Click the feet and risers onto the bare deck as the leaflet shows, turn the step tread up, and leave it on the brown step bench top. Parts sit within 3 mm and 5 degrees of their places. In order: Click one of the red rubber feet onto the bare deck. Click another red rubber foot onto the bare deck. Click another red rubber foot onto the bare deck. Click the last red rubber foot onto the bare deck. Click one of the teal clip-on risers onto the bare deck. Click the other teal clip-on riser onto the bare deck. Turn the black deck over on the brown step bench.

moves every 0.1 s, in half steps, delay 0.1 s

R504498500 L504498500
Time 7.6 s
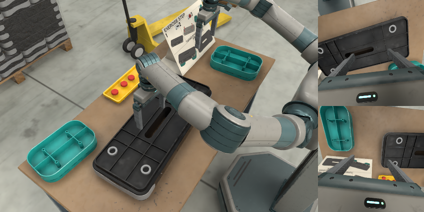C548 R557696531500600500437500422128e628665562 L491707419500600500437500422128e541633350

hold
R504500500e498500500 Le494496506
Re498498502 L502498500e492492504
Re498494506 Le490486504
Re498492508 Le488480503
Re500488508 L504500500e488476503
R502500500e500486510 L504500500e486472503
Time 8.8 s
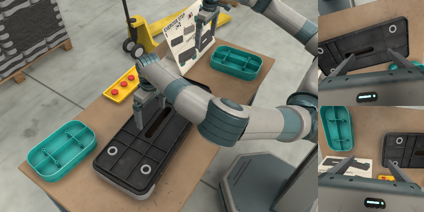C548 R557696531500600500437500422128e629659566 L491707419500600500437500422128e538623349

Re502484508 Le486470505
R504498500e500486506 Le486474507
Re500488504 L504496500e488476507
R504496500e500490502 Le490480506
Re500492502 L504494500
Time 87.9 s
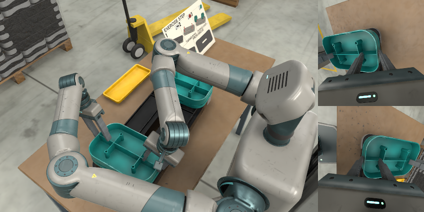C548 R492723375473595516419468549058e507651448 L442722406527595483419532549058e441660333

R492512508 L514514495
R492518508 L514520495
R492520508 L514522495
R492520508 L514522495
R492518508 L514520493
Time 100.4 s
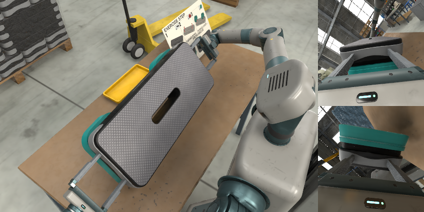C548 R545715512447501415563568461128e631680509 L456716368555497583562568461128e472724245

R480510463478500463500 L531506523480502461500e507526518
R480516463478500461500 L529510523480502459500e507526516
R480522463478500461500 L529516523480502459500
R480526463478500461500 L529520523480502459500
R478532463478500461500 L529526523480500459500
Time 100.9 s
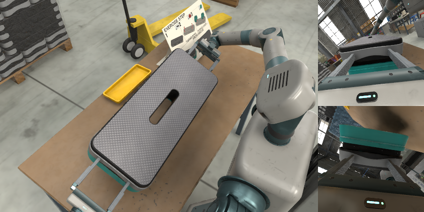C548 R546721512446503416579538451128e631680509 L457721368553499585578538451128e473723243

R478536463480498461500 L529532525478500459500
R478540463480498461500 L527538525478498461500
R478542463480498465500e472508505 L527542527478498465500e505526520
R480546463487498475500 L527546527485500475500e511540526
R478544463491498486500 L525544527e515546529
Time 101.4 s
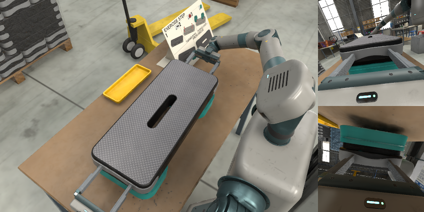C548 R547732511447507415585505448128e627683510 L457732367553501585585506447128e474723242

R476536463 L525536527500498494500
R476524463 L525522527
L525506529
hold
hold
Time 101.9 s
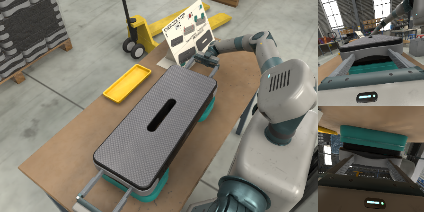C548 R547738511448506415585500447128e622686510 L457737367553500585585501447128e476728244

R485502477 L517506515
R494500490 L510504502
R502498504 L501502488
R511490520 L493494474
R519466529 L482466465
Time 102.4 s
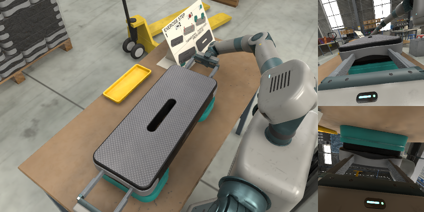C548 R547738512448505415585501448128e621687510 L458738366552500585585501448128e476728244

R524436535 L478436461e499478480
R524416533 L480416461e495474480
R521410531 L482410465e493472480
R517420525 L485422469e493478486
R513436517 L489438476e498494496
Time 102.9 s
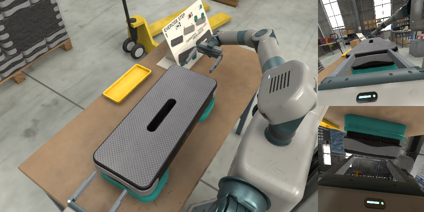C548 R551725519448506415585501448128e623683510 L454725359552500586586501448128e476723239

R508460510 L493462484e500504504
hold
hold
hold
hold
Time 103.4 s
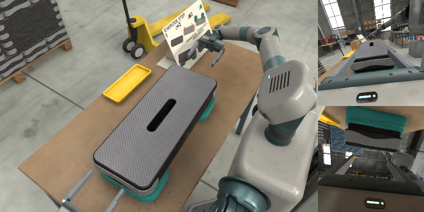C548 R552719521448506415586501448128e625680510 L452719357552500585585501448128e476722238

hold
hold
hold
hold
hold
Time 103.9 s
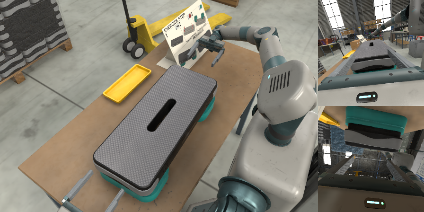C548 R552719521448506415586501448128e625680510 L452719357552500585585501448128e476722238

done
